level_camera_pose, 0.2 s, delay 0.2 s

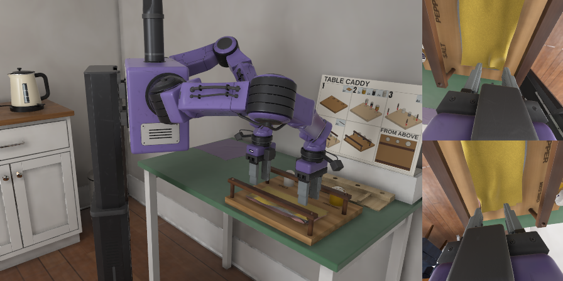R 296 473 974, 0 100 0, 75 0 67, 49. L 168 474 1116, 0 100 0, -75 0 -66, 47. Base. Camera 567, 0 29 96, 100 -1 0
R574618493500600500575500567049 L542619529500600500425500434047 B500500500

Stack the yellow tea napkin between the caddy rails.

R575626495500600500575500567049 L543626529500600500425500434051
